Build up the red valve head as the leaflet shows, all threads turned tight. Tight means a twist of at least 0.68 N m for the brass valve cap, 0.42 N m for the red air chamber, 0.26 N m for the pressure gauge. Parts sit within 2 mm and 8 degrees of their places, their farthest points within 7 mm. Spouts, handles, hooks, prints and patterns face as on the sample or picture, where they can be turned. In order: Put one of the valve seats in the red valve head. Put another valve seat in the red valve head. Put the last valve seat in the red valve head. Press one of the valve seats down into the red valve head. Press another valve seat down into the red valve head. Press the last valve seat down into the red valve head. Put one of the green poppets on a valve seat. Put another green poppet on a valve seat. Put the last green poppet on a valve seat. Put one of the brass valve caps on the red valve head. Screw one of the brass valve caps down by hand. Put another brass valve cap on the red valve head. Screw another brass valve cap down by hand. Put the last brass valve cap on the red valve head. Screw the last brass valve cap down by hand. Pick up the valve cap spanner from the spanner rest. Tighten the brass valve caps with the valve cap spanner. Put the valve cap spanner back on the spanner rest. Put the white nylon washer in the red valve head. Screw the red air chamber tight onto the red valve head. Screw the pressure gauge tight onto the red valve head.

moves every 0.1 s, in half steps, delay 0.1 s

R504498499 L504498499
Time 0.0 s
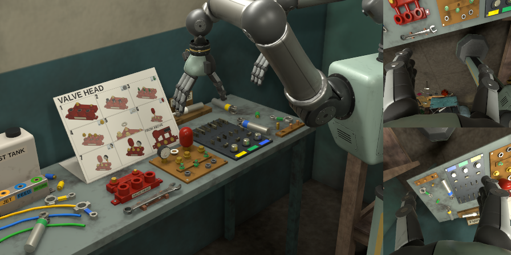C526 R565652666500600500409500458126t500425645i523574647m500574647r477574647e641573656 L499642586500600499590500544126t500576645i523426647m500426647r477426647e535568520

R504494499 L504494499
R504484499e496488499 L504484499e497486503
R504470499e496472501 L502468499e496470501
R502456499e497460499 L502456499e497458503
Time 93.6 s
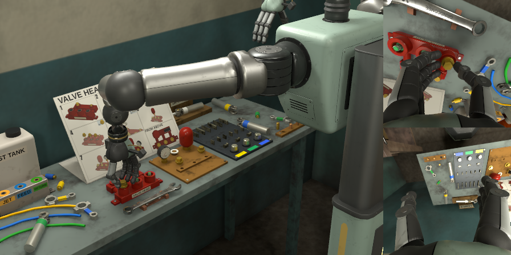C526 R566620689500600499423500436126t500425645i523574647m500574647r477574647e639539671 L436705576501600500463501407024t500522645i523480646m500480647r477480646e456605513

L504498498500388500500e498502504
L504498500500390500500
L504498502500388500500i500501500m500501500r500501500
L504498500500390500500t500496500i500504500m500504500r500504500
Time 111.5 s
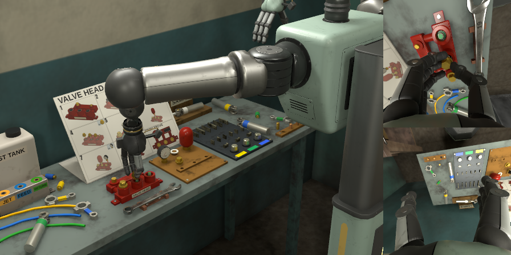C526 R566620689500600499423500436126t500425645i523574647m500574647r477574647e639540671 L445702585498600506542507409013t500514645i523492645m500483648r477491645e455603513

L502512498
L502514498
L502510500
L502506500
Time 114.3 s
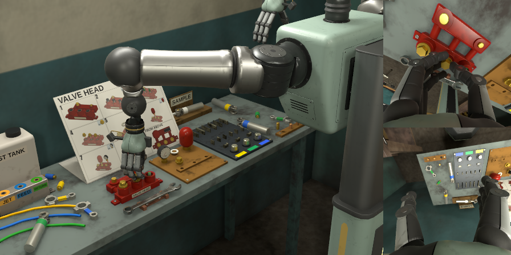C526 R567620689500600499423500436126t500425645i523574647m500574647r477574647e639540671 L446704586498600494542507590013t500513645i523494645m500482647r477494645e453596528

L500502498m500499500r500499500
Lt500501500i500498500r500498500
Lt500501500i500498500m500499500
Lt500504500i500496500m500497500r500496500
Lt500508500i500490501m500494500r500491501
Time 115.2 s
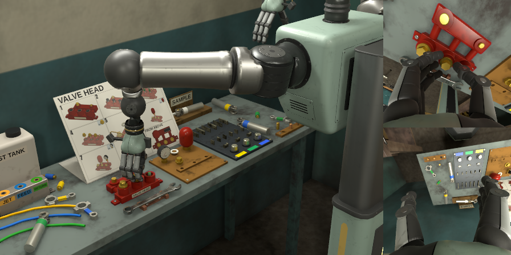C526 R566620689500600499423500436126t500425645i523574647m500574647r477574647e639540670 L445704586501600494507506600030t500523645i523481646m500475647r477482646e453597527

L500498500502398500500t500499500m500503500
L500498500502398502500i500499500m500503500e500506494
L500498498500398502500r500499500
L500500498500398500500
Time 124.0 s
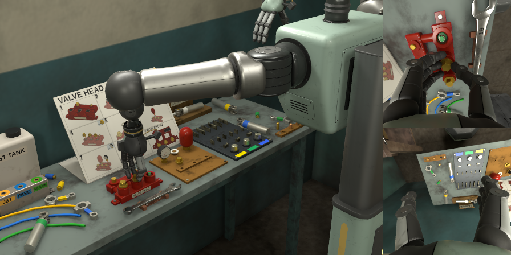C526 R566620689500600499423500436126t500425645i523574647m500574647r477574647e639540671 L446704585501600500533500406015t500515644i523489646m500482646r477488645e454606518

L500498500500604500500t500494498i500501500m500506499e499492508
L500498502500608500500t500493498i500501500
L500498502500608502500t500492497i500502499r500501499
L500498502500606502500t500490496i500502499m500506498r500502499e497492510
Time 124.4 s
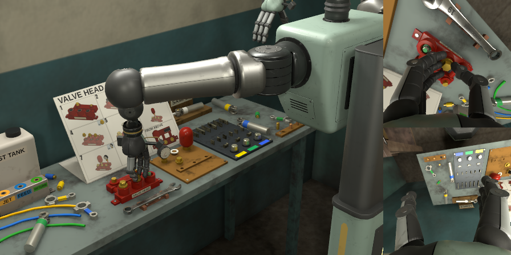C526 R566620689500600500423500436126t500425645i523574647m500574647r477574647e639539671 L446704585501600500448501415015t500516645i523491645m500483647r477489645e454605519

L500500504500606500500t500489496i500502499m500507498
L500498504500606500500t500489496r500502500
L500498506500608500500t500488496i500502500m500508498
L502498506500606502500e495492512
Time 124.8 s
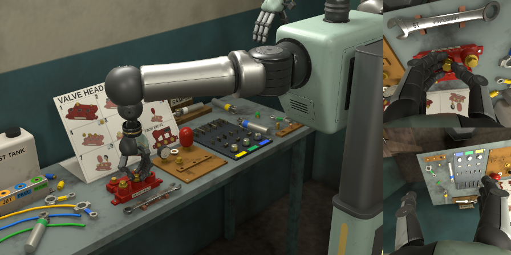C526 R566620689500600500423500436126t500425645i523574647m500574647r477574647e639540671 L445705584501600500405501468014t500515644i523492645m500483647r477490645e454603520

L504498506500604502500
L505500508500606500500
L507500508500608500500e497488512
L506500506502606500500
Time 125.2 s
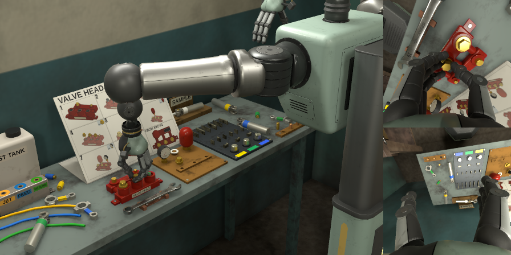C526 R566620689500600500423500436126t500425645i523574647m500574647r477574647e639540671 L445705585501600500415501553014t500515645i523494645m500483647r477491645e454601521

L508500505502606500500
L508500503500608500500
L510500503500606500500
L510500501500606500500e499488508
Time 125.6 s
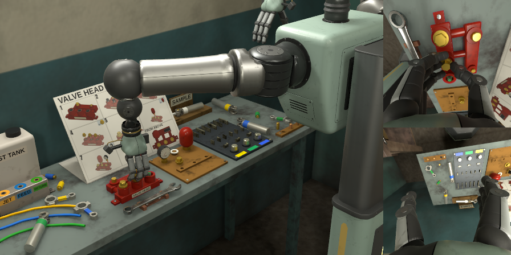C526 R566620689500600499423500436126t500425645i523574647m500574647r477574647e639540671 L445705586501600500478500598014t500514644i523494645m500482647r477491645e454600522

L510500501500606500500t500489495i500502499m500512496r500502499e499486510
L510500499500600500500t500492497i500501500m500509498e498490504
L508498497502564500500t500498499m500503499r500501500
Lt500501500i500499500m500500499r500499500
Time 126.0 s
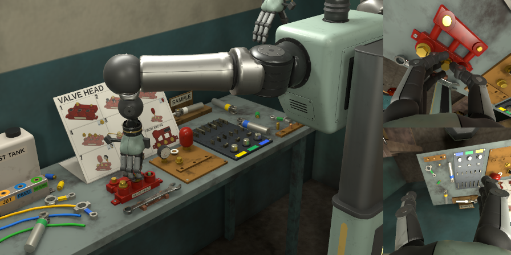C526 R566620689500600500423500436126t500425645i523574647m500574647r477574647e639539671 L445704586500600500540500592014t500513644i523495644m500481647r477492644e454597523

Li500498500m500500499r500498501
Lt500501500i500497500m500500499r500497501
L504498498t500501500m500499500
Lt500503500i500496500m500497500r500496500
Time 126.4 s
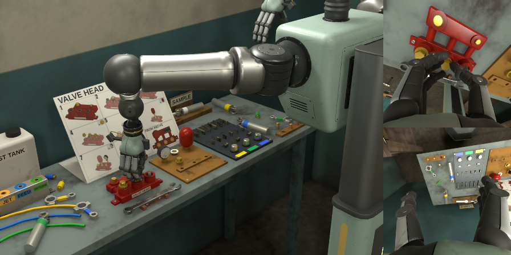C526 R566620689500600499423500436126t500425645i523574647m500574647r477574647e639539671 L446704586500600501544499590017t500515645i523493645m500480647r477490645e454597522

Lt500507500i500491501m500495500r500492500
Lt500508500i500490501m500497500r500492501
L502498500500496500500t500505500i500491501m500499500r500493501
L502498500500460500500t500502500i500495501m500502500r500496501
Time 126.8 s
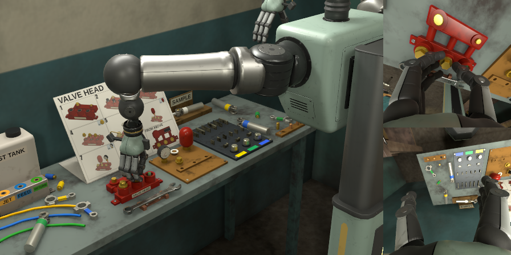C526 R566620689500600499423500436126t500425645i523574647m500574647r477574647e639539671 L446704586501600501543499590028t500522645i523483646m500476647r477482646e454598522

L502498500500416500500i500497501m500503500
L500498500500394500500m500503500
L500498500500390500500r500499501e500508504
L502498498500392500500
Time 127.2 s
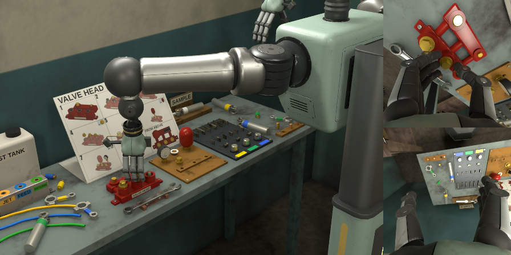C526 R566620689500600499423500436126t500425645i523574647m500574647r477574647e639539671 L445705586501600500474500597025t500522645i523480646m500479647r477480646e454600522

L502498500500388500500
L502498500500388500500e500506504
L502498498500390500500
L502498498500390500500
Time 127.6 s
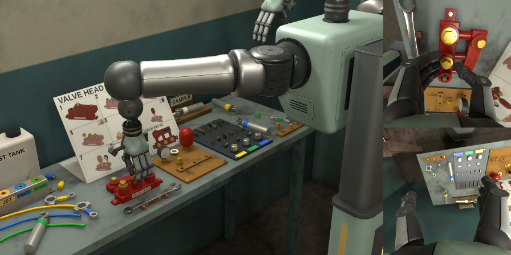C526 R566620689500600500423500436126t500425645i523574647m500574647r477574647e639540671 L445704586501600500417501556025t500522645i523480646m500479647r477480647e454601521

L502500498500390500500
L502500498500390500500e498506502
L502498498500390500500
L504498498500390500500
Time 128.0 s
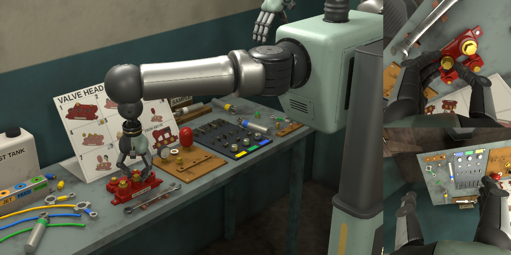C526 R566620689500600499423500436126t500425645i523574647m500574647r477574647e639540671 L445705585501600500406501467025t500522645i523480646m500479647r477480647e454603520

L504498498500390500500
L504498498500390500500e498504504
L504498500500392500500
L504498500500392500500
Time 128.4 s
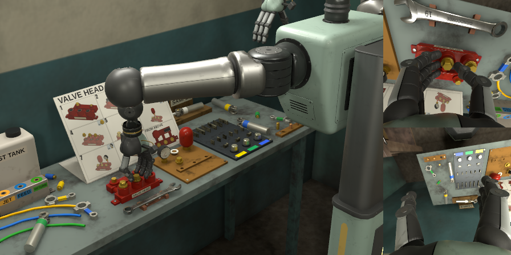C526 R566620689500600500423500436126t500425645i523574647m500574647r477574647e639540671 L445705585501600500451501413025t500522645i523480646m500479647r477480647e454605519

L504500498500390500500
L504498500500390500500e500506502
L504498500500392500500t500499500i500501500m500501500r500502500
L504498500500390500500t500495500i500505500m500505500r500506500
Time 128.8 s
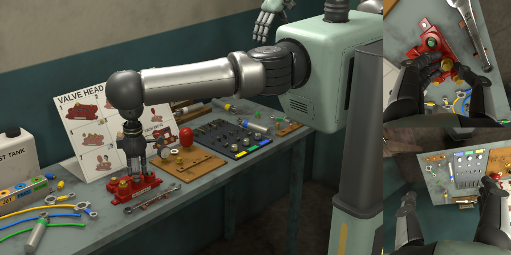C526 R566620689500600500423500436126t500425645i523574647m500574647r477574647e639539671 L446705585501600500531500405025t500522645i523480646m500479647r477480647e454606519

L502498500500394500500
L502498500500432500500t500495500i500505500m500502500r500506500e498500506
L502500498500474500500t500495500i500505500m500499500r500505500
Lt500495500i500504500
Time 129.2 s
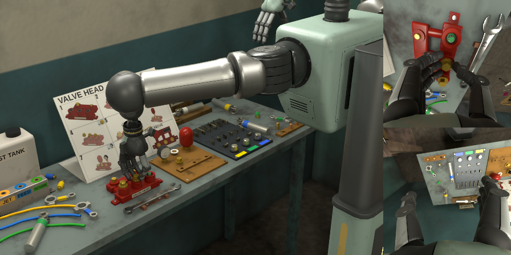C526 R566620689500600499423500436126t500425645i523574647m500574647r477574647e639540671 L446705585501600500579499439018t500518645i523485646m500482647r477486647e455607519

L504500498500504500500t500499500i500501500m500502500
L502500498500540500500t500496498i500501499m500505499r500502499
L500500498500582502500
L502500500500604502500t500495498i500502499m500506499r500503499
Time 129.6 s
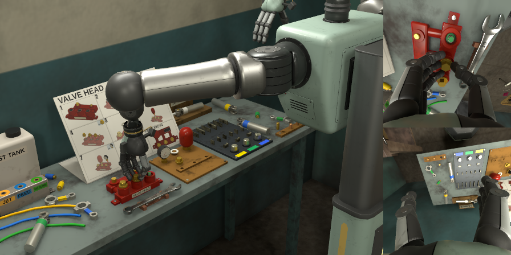C526 R566620689500600499423500436126t500425645i523574647m500574647r477574647e639540671 L446705585501600501566500425016t500515645i523488646m500482647r477489647e455607518

L502500500500608500500t500494498i500502500r500503499
L500500500500612500500t500493498i500502500m500506499e497492512
L500500500500610500500t500492497r500502499
L500500502500610500500t500491497i500502499r500502499
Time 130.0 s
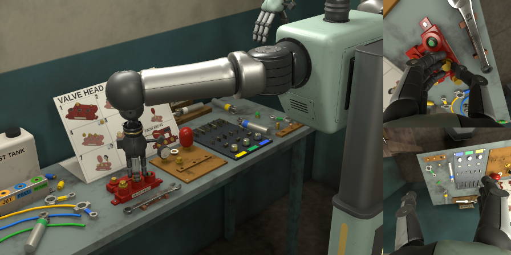C526 R566620689500600500423500436126t500425645i523574647m500574647r477574647e639539671 L446705585501600501482501402014t500515645i523490646m500483647r477492645e454605519

L500500502500610500500i500502499m500506498r500502499
L500500504500610502500t500490496i500502499m500507498e497490512
L500500504500612502500t500489495i500502499r500502499
L500500506500610500500
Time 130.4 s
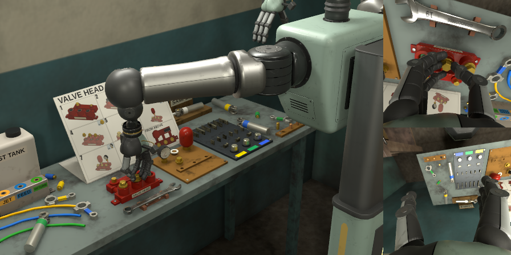C526 R566620689500600499423500436126t500425645i523574647m500574647r477574647e639539671 L445705584501600500417501445014t500515645i523492645m500483646r477494645e454604519

L502500506500610500500t500488495m500508498
L502500506500610502500e497490512
L504500506500610502500
L507500508500610500500
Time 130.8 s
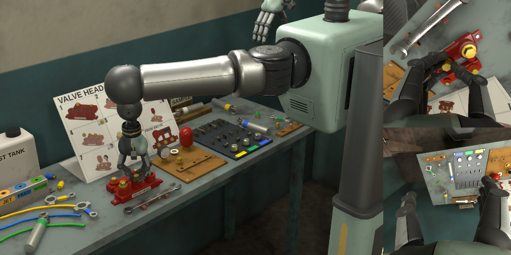C526 R566620689500600500423500436126t500425645i523574647m500574647r477574647e639539671 L445705585501600500402501522013t500515644i523493644m500483646r477495644e454602520

L506500506500610500500
L506500506502610500500e499490508
L508500505502610500500
L510500503502610502500
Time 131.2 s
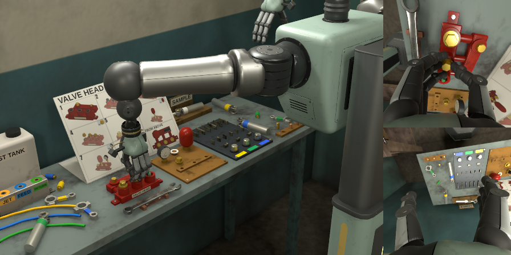C526 R566620689500600500423500436126t500425645i523574647m500574647r477574647e639540671 L445705585501600500440501580013t500514644i523493644m500483646r477495644e454600521

L510500503500610502500
L510500501500612500500e499488510
L510500501500610498500e499486512
L508500499500608500500e498490504
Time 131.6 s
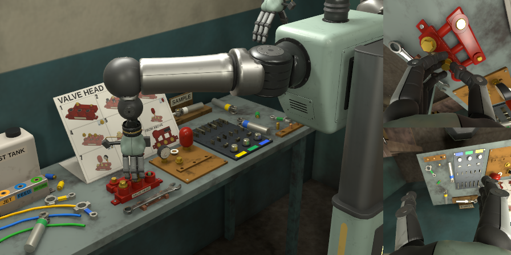C526 R566620689500600499423500436126t500425645i523574647m500574647r477574647e639540671 L445705586501600500526500596013t500513644i523493644m500482647r477495644e454598523

L508500497502608500500
L508500495502610498500i500501500m500511497r500501500e500504496
L506500496500608498500t500492497m500509498e500506500
L504500496500570500500t500497499m500504499
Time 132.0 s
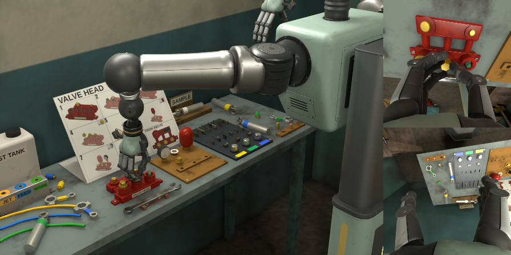C526 R566620689500600499423500436126t500425645i523574647m500574647r477574647e640539671 L446705586501600500582499557013t500513644i523493644m500482647r477495644e454598523

L504498496t500501500i500499500m500499500r500499500
Li500498500r500498500
Lt500501500m500499500
Lt500501500i500498500m500499500r500498500
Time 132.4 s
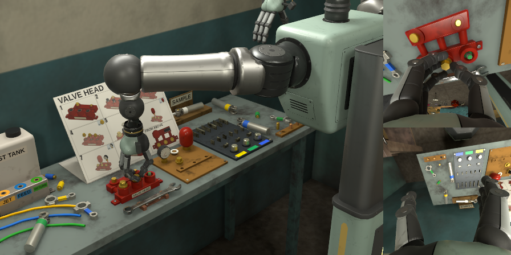C526 R566620689500600499423500436126t500425645i523574647m500574647r477574647e639540671 L446705586501600500592499539017t500515645i523492644m500480647r477494644e454598522

Lt500502499i500496500m500497499r500496500
Lt500506500i500492501m500494500r500491501
Lt500508500i500491502m500496500r500489502
Lt500506501i500492502m500499500r500490502
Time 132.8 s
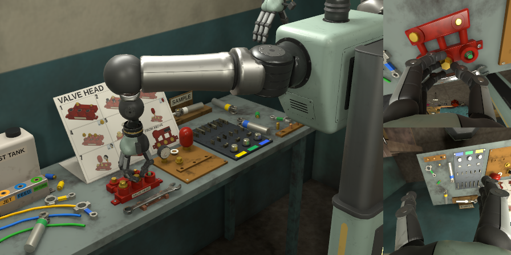C526 R566620689500600499423500436126t500425645i523574647m500574647r477574647e639540671 L446705585501600500592499539025t500519644i523486645m500476647r477487645e454598522

L502496500t500503501m500502500
L502490500i500497501m500503500
L504482504m500503500r500498501
L513476513500492500500
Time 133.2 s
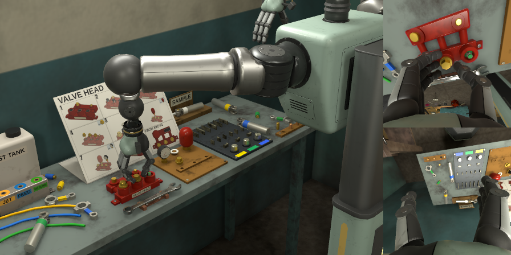C526 R566620689500600499423500436126t500425645i523574647m500574647r477574647e639540671 L446704585501600500592499539027t500522645i523481646m500478647r477481646e454597522

L528478530498480502500t500501500i500498500r500498501
L548488557498462502500r500498500
L562498578498450504500
L568504583498444504500
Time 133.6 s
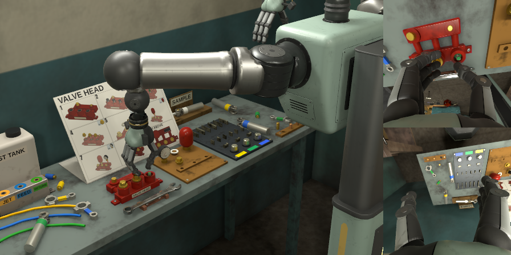C526 R566620689500600500423500436126t500425645i523574647m500574647r477574647e639540671 L454701597499600499580501561026t500523645i523479647m500479647r477479647e453597533

L570504585498442502500m500499500e505506604
L570502585498442502500e514504611
L570502583498444502500
L568502580498444500500e527500604
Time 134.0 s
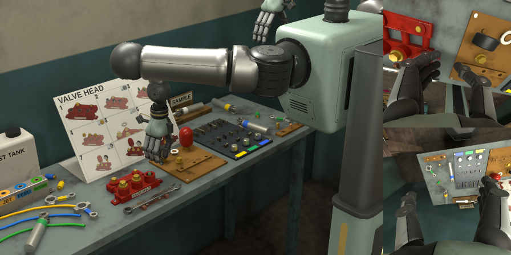C526 R566620689500600500423500436126t500425645i523574647m500574647r477574647e639539671 L468702615498600496547505588027t500523645i523479647m500478647r477478647e455598555

L561508574498448500500e533498600
L542514553498464502500
L524520524498480500500
L509512507
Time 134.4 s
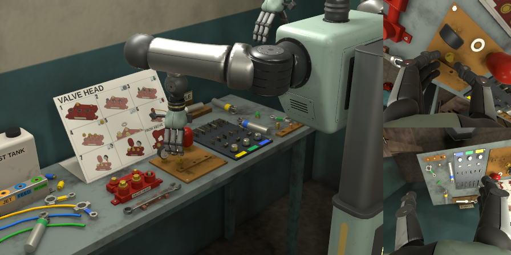C526 R567620689500600499423500436126t500425645i523574647m500574647r477574647e639540671 L478704627499600493522507597027t500523645i523479647m500478647r477478647e461599571

hold
hold
hold
hold
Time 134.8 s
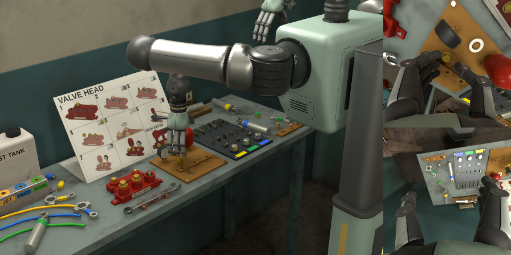C526 R566620689500600499423500436126t500425645i523574647m500574647r477574647e640540671 L478705627499600493520507598027t500523645i523479647m500478647r477478647e461600571

L500516496
L498532494500502500500
L498534494
L498524496t500497500i500502500m500502500r500502500
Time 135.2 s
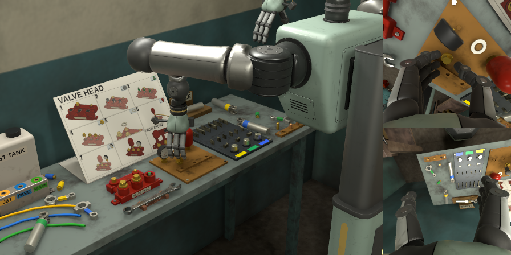C526 R567620689500600499423500436126t500425645i523574647m500574647r477574647e640540671 L478710627499600493521507597027t500523645i523479647m500478647r477478647e461603571

L500514498t500494500i500505500m500506500r500505500
L502506500i500509500m500509500r500509500
Lt500494500i500505500m500506500r500505500
Lt500497500i500505500m500503500r500505500
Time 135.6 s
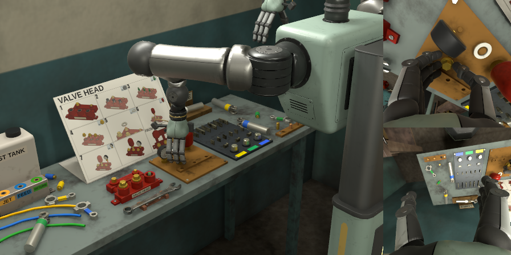C526 R566620689500600499423500436126t500425645i523574647m500574647r477574647e639540671 L477713627499600493521507597018t500519645i523484647m500483647r477484647e461604572

Lt500497499i500500499m500503499r500501500
Lt500494497i500501499m500505498r500502499
Li500501499
Lt500494498i500502500m500506498r500502499
Li500502500m500507498
Lt500494499i500502500r500502500
L500498498t500494498m500508498
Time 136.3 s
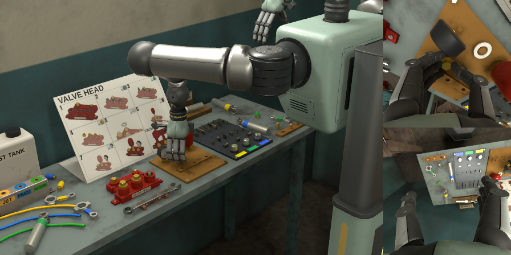C526 R567620689500600499423500436126t500425645i523574647m500574647r477574647e639540671 L477713627499600493521507597014t500515645i523489646m500483647r477488646e461604572

L500492498t500493497i500502499r500502499
L500482496500498500500
L497468492500490500500m500509497
L491460483500478500500
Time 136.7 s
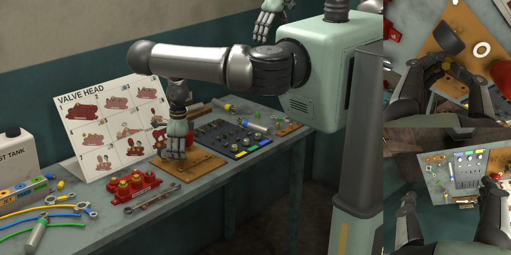C526 R566620689500600499423500436126t500425645i523574647m500574647r477574647e639540671 L477709626500600493518507598013t500514644i523490645m500483648r477490645e461602570

L473466462500450500500
L460474443500422500500
L451480431500408500500e477482425
L451482431500406500500e481480425
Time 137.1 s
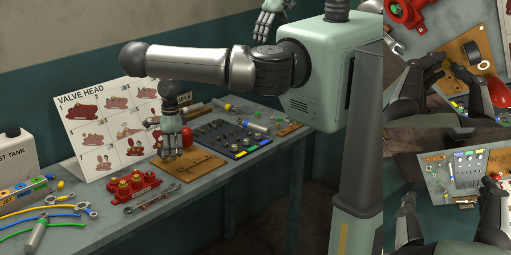C526 R566620689500600499423500436126t500425645i523574647m500574647r477574647e640540671 L470703616503600493468507594013t500514644i523490645m500483648r477490645e456600557

L451482433500406500500e484494421
L453484431500406500500e488506415
L453486431500406500500t500494498i500501500m500510496e492504414
L456486437500412500500
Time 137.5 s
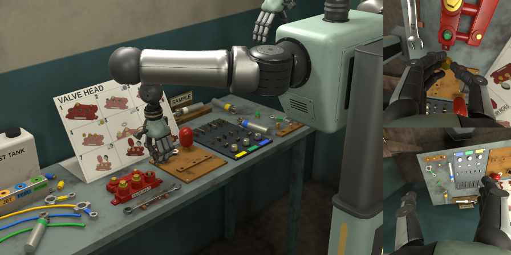C526 R566620689500600499423500436126t500425645i523574647m500574647r477574647e640540671 L459700601507600497414507551013t500514644i523490645m500483648r477490645e453599537

L469498452498434500500
L480508467498456500500
L491508487500480500500
L500502498500494500500
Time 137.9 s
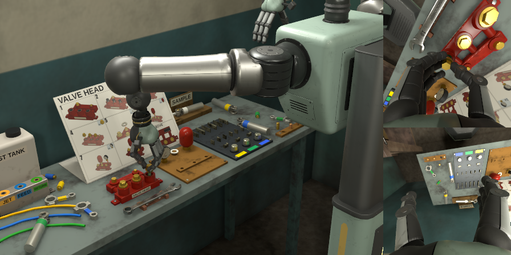C526 R566620689500600499423500436126t500425645i523574647m500574647r477574647e639540671 L454701594508600499402508518013t500515644i523491645m500483647r477490645e453601529

hold
hold
L502504500
L502512500
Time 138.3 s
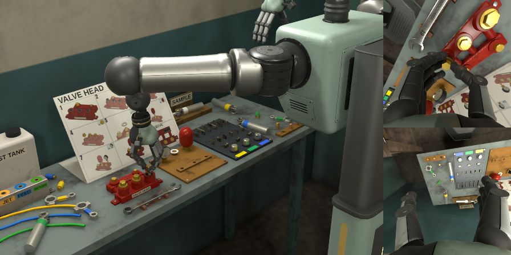C526 R566620689500600499423500436126t500425645i523574647m500574647r477574647e639540671 L454702594508600499402508517013t500515644i523491645m500483647r477490645e453601529

L502514500
L502510500
L502504500
hold
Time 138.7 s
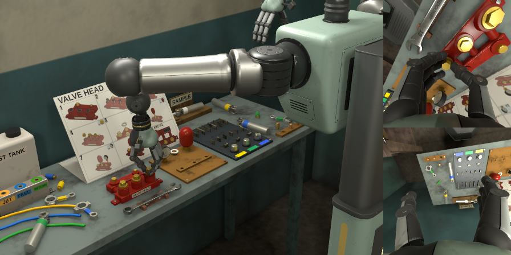C526 R566620689500600499423500436126t500425645i523574647m500574647r477574647e639540671 L454704594508600499402508517013t500515644i523491645m500483647r477490645e453602530

L502502500
hold
L502502500500508500500t500493498i500501500m500511496r500501500
L504502502500544502500t500491497i500502500m500513496r500502500
L504502502500582502500
